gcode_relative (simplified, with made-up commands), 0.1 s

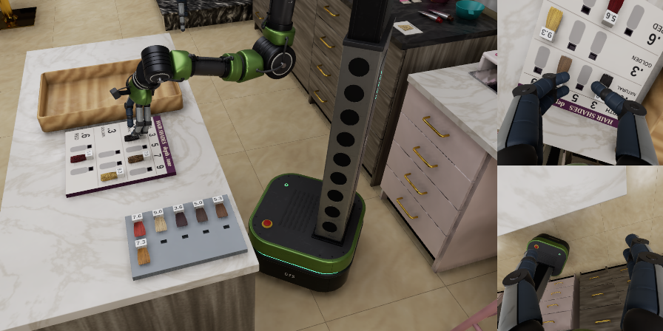R 662 -179 98, 2 1 -100, 47 -88 0, 126, tips 0 -75 146, 12 74 147, -12 74 147. L 430 532 100, 18 25 -95, 85 -53 2, 32, tips 0 25 146, 12 -24 146, -12 -24 147. Base. Camera -258 1334 845, 29 -69 -67, -92 -38 0

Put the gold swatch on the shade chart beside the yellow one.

T2 G91 G1 X-10.8 Y16.0 Z0.2 A-0.4 B-0.6 C3.8 S32.0
